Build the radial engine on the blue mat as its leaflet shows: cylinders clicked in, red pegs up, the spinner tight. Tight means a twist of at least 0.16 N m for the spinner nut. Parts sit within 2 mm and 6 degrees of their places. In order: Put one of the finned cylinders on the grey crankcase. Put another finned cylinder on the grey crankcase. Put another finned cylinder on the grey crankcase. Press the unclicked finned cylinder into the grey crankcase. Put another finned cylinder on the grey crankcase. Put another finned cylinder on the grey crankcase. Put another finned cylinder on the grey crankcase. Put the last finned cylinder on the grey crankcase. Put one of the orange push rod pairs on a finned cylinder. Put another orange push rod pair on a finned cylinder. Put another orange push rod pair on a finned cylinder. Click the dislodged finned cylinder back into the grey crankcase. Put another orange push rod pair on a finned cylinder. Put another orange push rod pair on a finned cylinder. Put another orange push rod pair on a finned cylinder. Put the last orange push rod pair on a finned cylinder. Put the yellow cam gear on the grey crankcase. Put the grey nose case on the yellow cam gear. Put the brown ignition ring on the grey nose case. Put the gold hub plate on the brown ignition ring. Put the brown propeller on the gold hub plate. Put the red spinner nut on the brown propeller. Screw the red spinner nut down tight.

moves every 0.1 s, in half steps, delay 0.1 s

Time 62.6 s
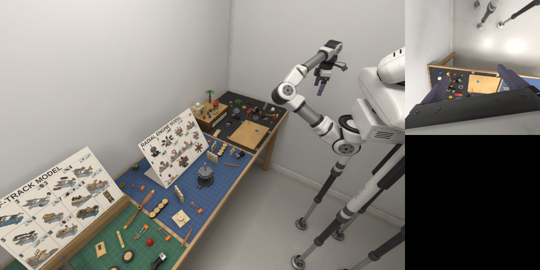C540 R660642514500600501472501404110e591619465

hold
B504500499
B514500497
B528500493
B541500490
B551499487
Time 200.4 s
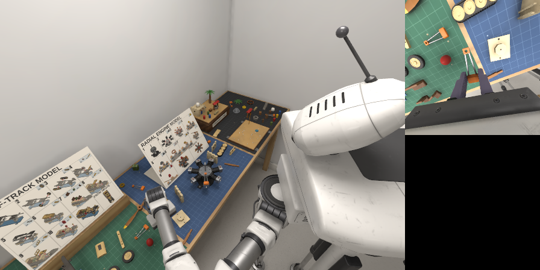C540 R452713359499600500581501558025e494648279

R550478609500578500500
R554492616500582500500
R554494616500582500500
R556494615502582499500
R556494615502582499500
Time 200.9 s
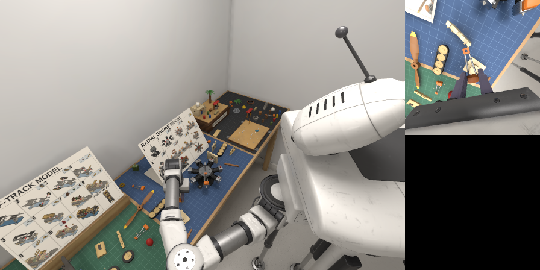C540 R466709390499600500599501486025e478647300

R554494616499582498500
R553494614499580498500e456512612
R546504600502570499500
R537514577502556499500
R521524543500532500500
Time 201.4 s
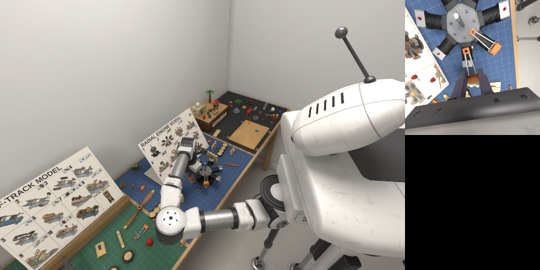C540 R480709418500600500568500427025e468650328

R507528514
R500518500
R499506498
hold
hold
hold
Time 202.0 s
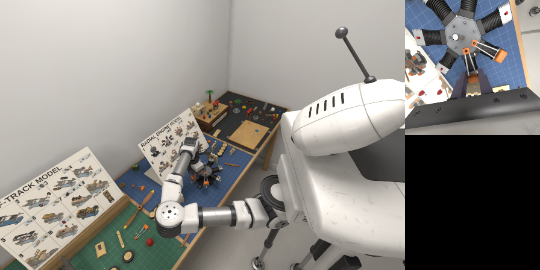C540 R480713420500600500565500424025e468651330

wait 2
R498504501
R498506501501498502500
R498508501
hold
R500504500
R500502500
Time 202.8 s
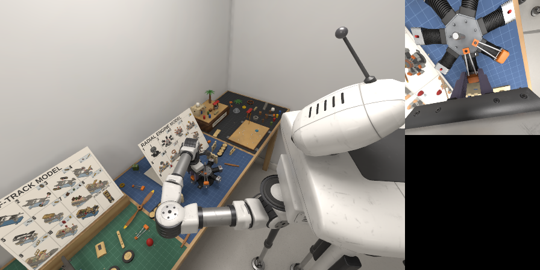C540 R480715420499600500566501425025e468652330

hold
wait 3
R500502500
R500504500
hold
hold
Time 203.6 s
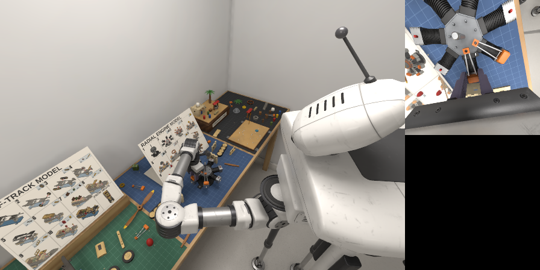C540 R480715420499600500566501425025e468652330

hold
R500502500
R500504500
hold
R500502500
R500502500
hold
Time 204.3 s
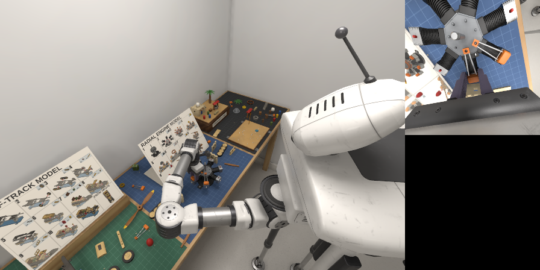C540 R480716420499600500566501425025e468653330

hold
hold
hold
R500500500498500501512
hold
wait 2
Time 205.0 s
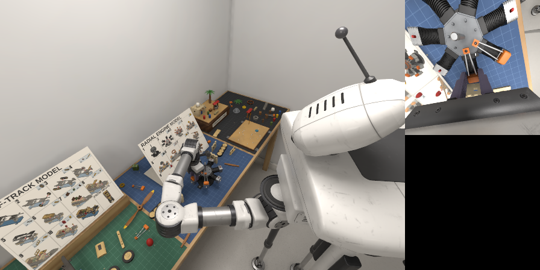C540 R480716420499600499566501425037e468652331

hold
hold
R500490500
R500470500
R481462485500498500529
R452466456502496499500
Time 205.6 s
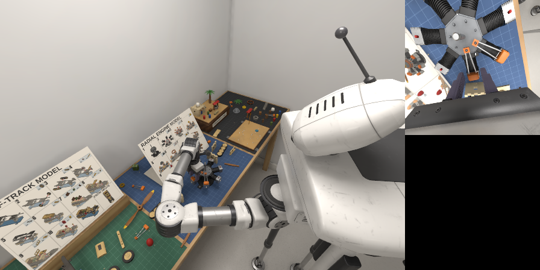C540 R479711419499600500566501425037e468650329

R428484433502494499500
R415502421499490498500
R411516417499490498500
R407520414500490500500
R407518414500490500500
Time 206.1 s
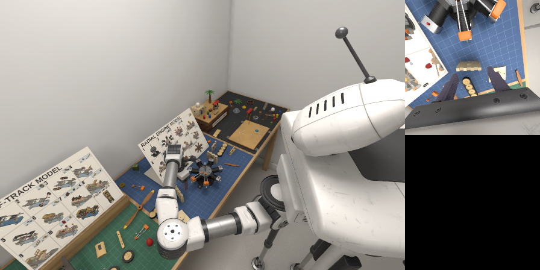C540 R456711398500600500572500431066e474652309

R409518413500490500500
R410520415500490500500
R408520416500490500500
R412518420500490500500
R423516428500492500500
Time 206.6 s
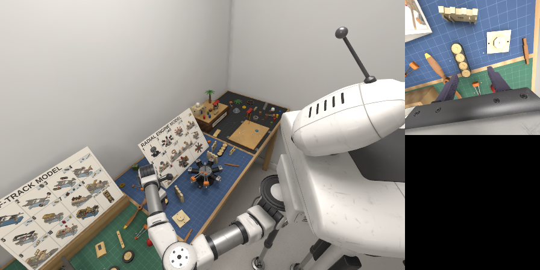C540 R433716376500600500578500437066e479655297

R440512445499494503500
R460508464499494503500
R480504481
hold
hold
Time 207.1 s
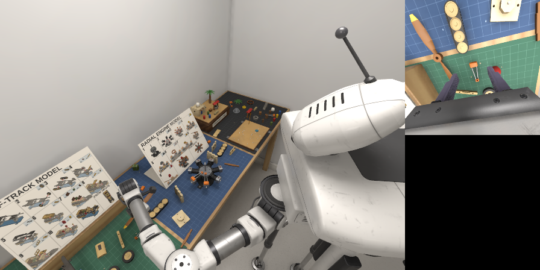C540 R422718365499600500580501441066e480657296

R500500500
hold
hold
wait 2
R500500500500484500494
R500500500500464500500
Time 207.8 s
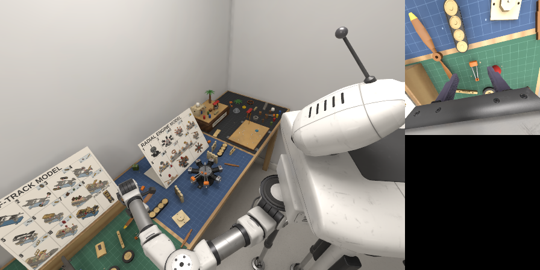C540 R422718365499600500585501448066e480656296

R500500500500438500500e500502500
R499498498500416500500
R498498496500402500500
R500498496498398501494
R501500497498398501500
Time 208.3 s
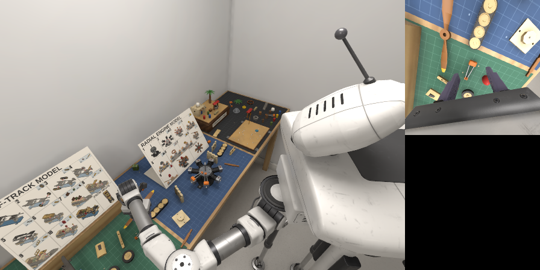C540 R421718364499600500598501518054e480655295

R499500498500400500494
R499506498500408500500e498506501
R498516496500422500494
R499544498500454500500
R500570500500484500494
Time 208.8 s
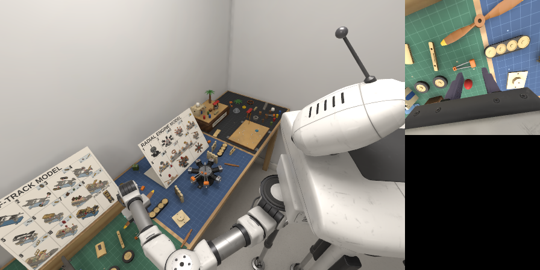C540 R421722364499600500560501580042e480657295

R501568502
R500552500500500500494
R500538500
R500528500
R498514501
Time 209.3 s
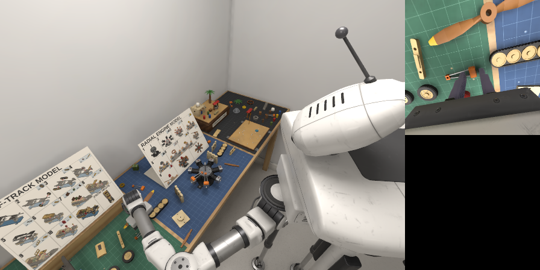C540 R421736364499600500559501580030e479664296

R500504500
hold
hold
R499500498500500500494
hold
R500500500
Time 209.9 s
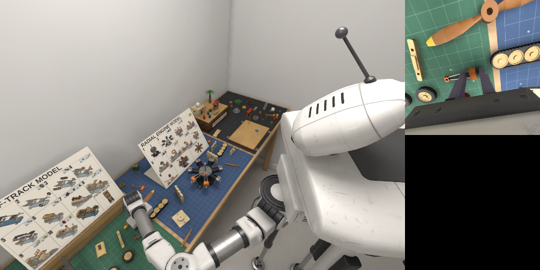C540 R421736364499600500559501580029e479664296

R501500502500500500494
hold
R500500500500500500494
hold
R500500500500500500495
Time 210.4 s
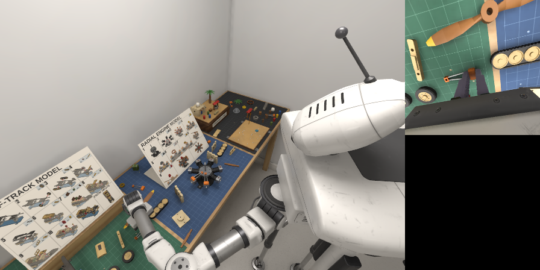C540 R421736364499600500559501580015e479664296

hold
R500500500500500500495
R500498500500500500504
R499482498
R499460498
R500426500
R503400505
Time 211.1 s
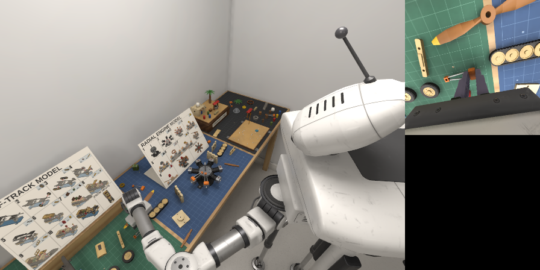C540 R421728364498600500559501580015e480659295

R516396523500492500500
R534412548499482498500
R553446572497474499500
R566476590500466500500
R571492597500464500500
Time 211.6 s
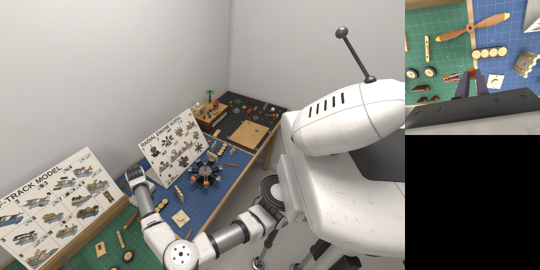C540 R432709379498600499543501590015e478648301

R571496597499464498500
R572496598500464500500
R572496598500462500500
R569496598502462499500e477494571
R569496598502464499500e479496577
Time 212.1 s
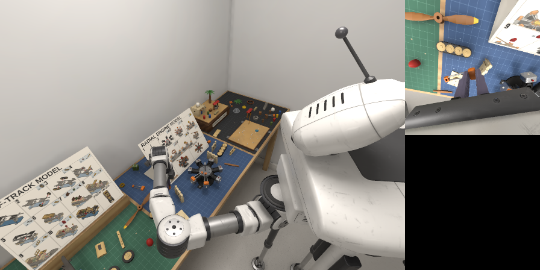C540 R451708406499600499510501599015e472644318

R571496597500464500500e483492584
R571496597500464500500
R572494598500464500500
R572496598500462500500
R569496598500462500500
